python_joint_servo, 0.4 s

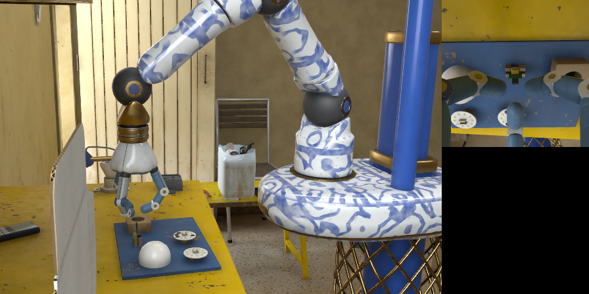R joints -32 37 -24 98 19 49 121, 532 118 74, 0 0 -100, -53 -85 0, 22, tips 0 -19 132, 17 10 133, -16 9 133. Torso joints 554. Base. Camera 640 1083 433, -28 -93 -23, -96 28 1
arm.servo_j([-0.559, 0.654, -0.428, 1.703, 0.337, 0.856, 2.120])
arm.gripper.move(0.022)
arm.move_thumb(0.000, -0.019, 0.132)
arm.move_index(0.017, 0.010, 0.133)
arm.move_middle(-0.016, 0.009, 0.133)
torso.move(0.554)
base.move(0.000, 0.000, 0.000)

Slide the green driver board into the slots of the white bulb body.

arm.servo_j([-0.543, 0.696, -0.406, 1.716, 0.360, 0.807, 2.095])
arm.move_middle(-0.017, 0.009, 0.133)
